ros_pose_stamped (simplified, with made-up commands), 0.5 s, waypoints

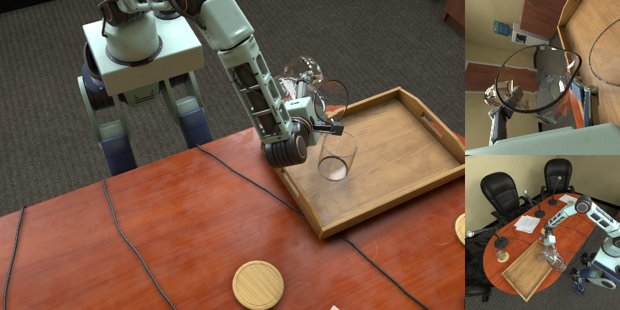R 359 360 173, -64 68 -36, 56 10 -82, 104. Camera 982 -140 969, -55 24 -80, 41 91 -1
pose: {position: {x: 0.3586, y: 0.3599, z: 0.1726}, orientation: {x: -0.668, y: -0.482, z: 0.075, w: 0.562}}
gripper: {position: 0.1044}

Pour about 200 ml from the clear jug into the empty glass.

pose: {position: {x: 0.3582, y: 0.3590, z: 0.1756}, orientation: {x: -0.668, y: -0.473, z: 0.086, w: 0.567}}
gripper: {position: 0.0949}
